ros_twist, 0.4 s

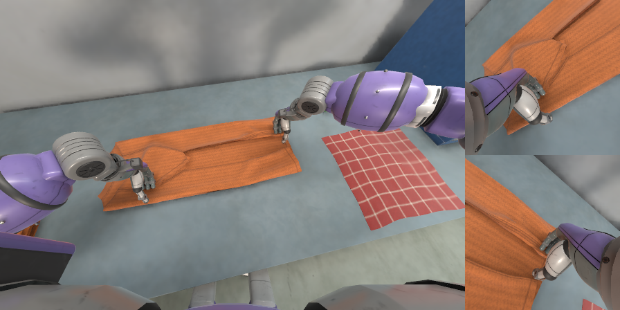R 485 -184 833, -30 -6 -95, 93 19 -31, 46, tips 15 16 124, 21 77 125, 4 77 125, -12 78 121. L 265 262 843, -51 -11 -85, -83 -17 52, 45, tips 15 -17 125, 21 -77 125, 4 -77 125, -12 -77 122. Base. Head 0 62. Camera 140 0 1322, 47 0 -88, 0 -100 0

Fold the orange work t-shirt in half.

right_twist: {linear: {x: -0.045, y: -0.021, z: 0.014}, angular: {x: 0.00, y: -0.03, z: 0.00}}
right_gripper: {position: 0.045}
right_thumb: {thumb_x: 0.000, thumb_y: 0.000, thumb_z: 0.000}
right_index: {index_x: 0.000, index_y: 0.000, index_z: 0.000}
right_middle: {middle_x: 0.000, middle_y: 0.000, middle_z: 0.000}
right_ring: {ring_x: 0.000, ring_y: 0.000, ring_z: 0.000}
left_twist: {linear: {x: -0.026, y: -0.011, z: 0.019}, angular: {x: -0.04, y: 0.17, z: 0.00}}
left_gripper: {position: 0.045}
left_thumb: {thumb_x: 0.000, thumb_y: 0.000, thumb_z: 0.000}
left_index: {index_x: 0.000, index_y: 0.000, index_z: 0.000}
left_middle: {middle_x: 0.000, middle_y: 0.000, middle_z: 0.000}
left_ring: {ring_x: 0.000, ring_y: 0.000, ring_z: 0.000}
cmd_vel: {linear: {x: 0.000, y: 0.000}, angular: {z: 0.000}}
head: {pan: 0.00, tilt: 0.00}
